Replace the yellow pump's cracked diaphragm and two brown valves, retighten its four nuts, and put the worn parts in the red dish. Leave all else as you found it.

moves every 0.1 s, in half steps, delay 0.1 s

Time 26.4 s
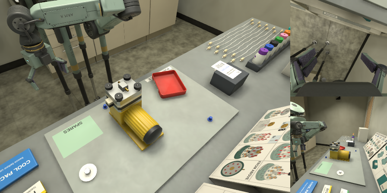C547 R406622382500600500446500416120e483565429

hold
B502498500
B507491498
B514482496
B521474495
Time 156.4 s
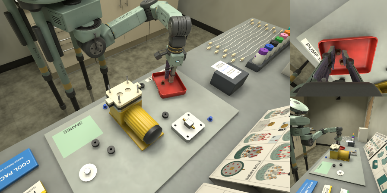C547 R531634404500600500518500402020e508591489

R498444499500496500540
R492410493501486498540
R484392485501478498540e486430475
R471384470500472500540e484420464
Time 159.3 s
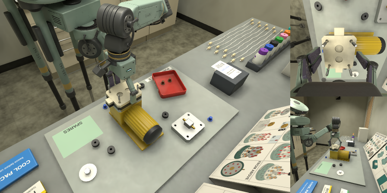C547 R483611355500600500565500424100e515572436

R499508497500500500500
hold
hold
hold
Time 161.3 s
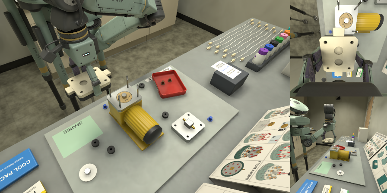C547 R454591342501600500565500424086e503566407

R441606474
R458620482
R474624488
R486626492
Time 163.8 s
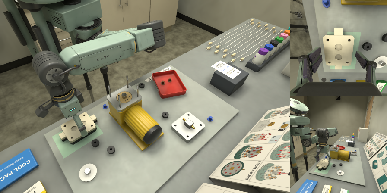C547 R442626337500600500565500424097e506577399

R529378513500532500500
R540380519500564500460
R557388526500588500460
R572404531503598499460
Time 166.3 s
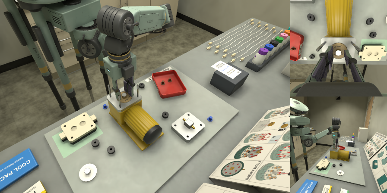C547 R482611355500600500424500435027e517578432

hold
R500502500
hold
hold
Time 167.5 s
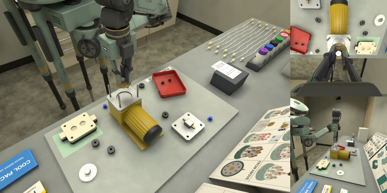C547 R483590355500600500424500435016e513569430

R557484541e504500551
R584504560e511510579
R599522571e514522593
R601532572e513530590
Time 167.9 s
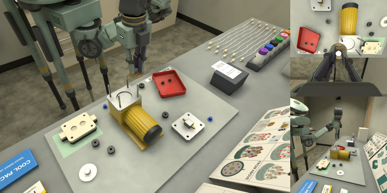C547 R498589366500600500424500435016e514571444

R601542572e510536587
R596550568e497522588
R591560564e494524583
R586572562e492524578
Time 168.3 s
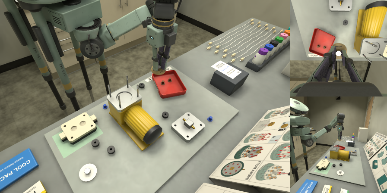C547 R518600380500600500424500435016e515577462

R572588553e491528569
R561600542e497542559
R539596527e504548540
R520582514e507546526
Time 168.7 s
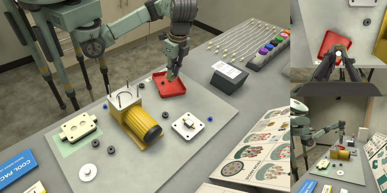C547 R530619389500600500424500435016e515585473

R507552505e503526514
R502520501
R500504500
hold
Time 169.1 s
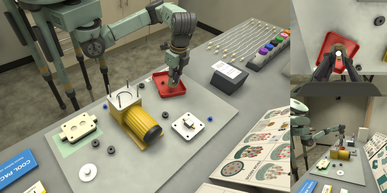C547 R531626390500600500424500435016e515589475

hold
hold
R498518499
R497536497
R499544497
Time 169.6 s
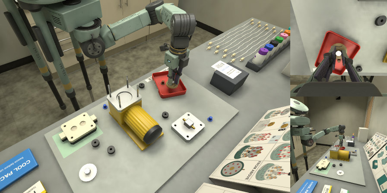C547 R531629390500600500424500435016e515591475

R501536498
R500524500
R500510500500500500512
hold
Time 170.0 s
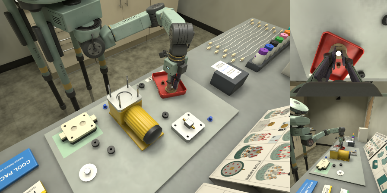C547 R531635389500600500424500435017e516593476

R500500500
hold
hold
hold
R500474500
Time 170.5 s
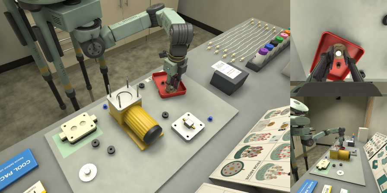C547 R531635389500600500424500435028e516593476

R500444500500500500504
R494408493
R487390484
R475382471
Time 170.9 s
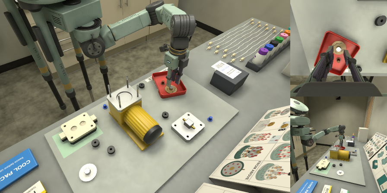C547 R530621389500600500424500435032e515585472

R462390458e490432447
R448402440e489432434
R436420425e488440423
R428438413e489448415
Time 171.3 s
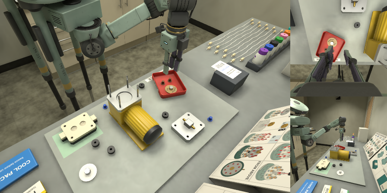C547 R522600379500600500424500435032e513572459

R420454406e486454412
R417470403
R417480403e496490398
R419490403497500501500e496500396
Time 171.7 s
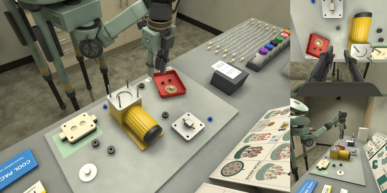C547 R506591360500600501424501435032e510565440

R416498400
R417504403e477496397
R413508401e476510388
R415516402e471514391
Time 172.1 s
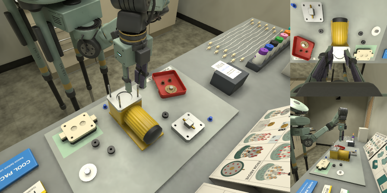C547 R489590340500600500424500435032e506565418

R418524401
R419530403
R420542406
R426558412
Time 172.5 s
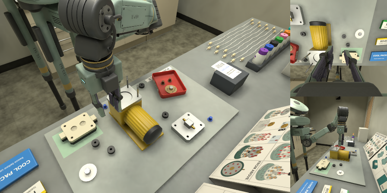C547 R471595320500600500424500435032e498567397

R434574420
R447594435
R461608451
R480606473
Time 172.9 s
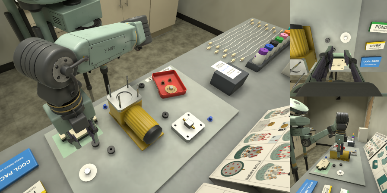C547 R458611305500600500424500435032e492575384

R493584489
R501548498
hold
R502502501
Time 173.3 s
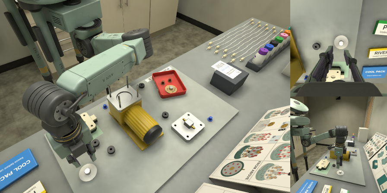C547 R457626302500600500424500435032e495580383

hold
hold
hold
Re495484502
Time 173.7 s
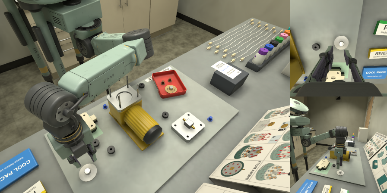C547 R457626302500600500424500435032e495580383

Re488466508
Re484454513
Re482454513
hold
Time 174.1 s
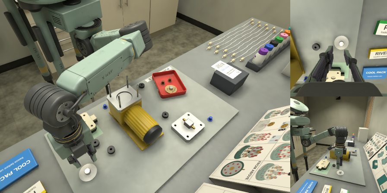C547 R457626302500600500424500435032e492573385

hold
hold
hold
R501504485
R504508472e495530474
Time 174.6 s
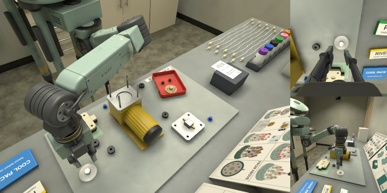C547 R457626302500600500424500435032e491572385

R504516472e497540469
R504520482e503534482
R500514494e504522489
R501506498e505516493
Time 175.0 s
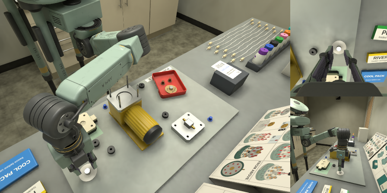C547 R458629297500600500424500435032e491579381

R500502500e505510498
hold
hold
R500500500
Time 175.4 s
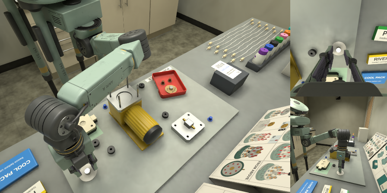C547 R458629297500600500424500435032e492580380

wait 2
R498514499
R498526499
R500530500
R500524500500500500479
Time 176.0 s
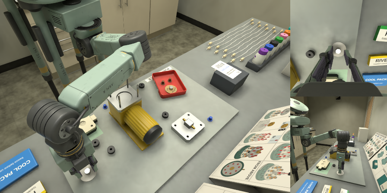C547 R457633297500600500424500435032e493582380

R500516500
hold
hold
R500500500
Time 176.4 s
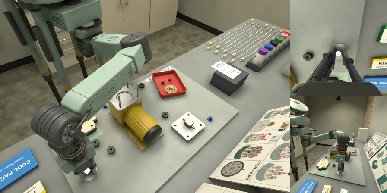C547 R457636297500600500424500435016e493583380

hold
R500500500500500500493
R500500500500500500493
hold
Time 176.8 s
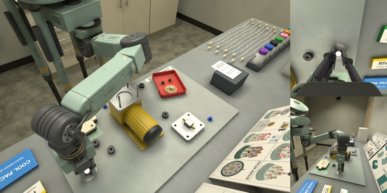C547 R457636297500600500424500435016e493583380

hold
hold
R500470500
R501436503
R504402512
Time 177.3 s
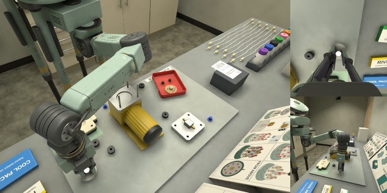C547 R458630297500600500424499435016e492580380

R511390523
R516390536
R522396549
R529406566503500499500e519470546
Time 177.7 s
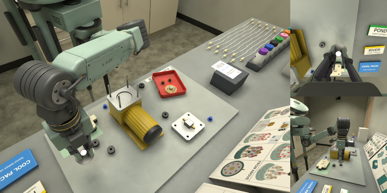C547 R461607304500600499424499435016e491571386

R534420579e532480552
R543436591
R546450599
R546464605
